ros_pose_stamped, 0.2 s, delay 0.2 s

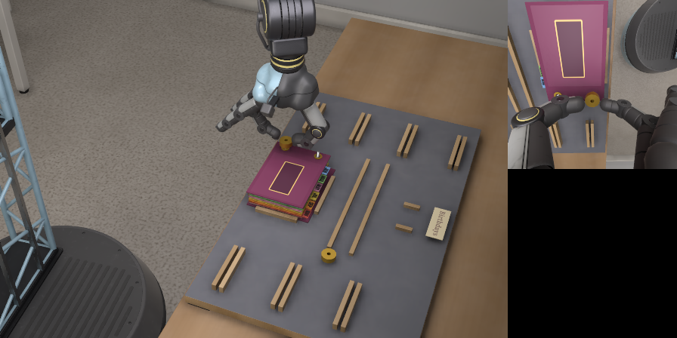R 609 97 77, 0 1 -100, -98 18 0, 24, tips 0 -25 158, 30 124 157, 0 23 160, -30 124 157. Camera 867 -978 1002, -21 71 -67, 96 28 -1
pose: {position: {x: 0.6087, y: 0.0974, z: 0.0774}, orientation: {x: -0.639, y: 0.769, z: 0.004, w: 0.006}}
gripper: {position: 0.0240}
thumb: {thumb_x: 0.0000, thumb_y: -0.0247, thumb_z: 0.1576}
index: {index_x: 0.0303, index_y: 0.1241, index_z: 0.1574}
middle: {middle_x: 0.0000, middle_y: 0.0226, middle_z: 0.1600}
ring: {ring_x: -0.0303, ring_y: 0.1238, ring_z: 0.1575}

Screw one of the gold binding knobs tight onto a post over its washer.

pose: {position: {x: 0.6086, y: 0.0964, z: 0.0780}, orientation: {x: -0.861, y: 0.509, z: 0.000, w: 0.005}}
gripper: {position: 0.0243}
thumb: {thumb_x: 0.0000, thumb_y: -0.0243, thumb_z: 0.1577}
index: {index_x: 0.0303, index_y: 0.1240, index_z: 0.1574}
middle: {middle_x: 0.0000, middle_y: 0.0229, middle_z: 0.1599}
ring: {ring_x: -0.0303, ring_y: 0.1239, ring_z: 0.1573}
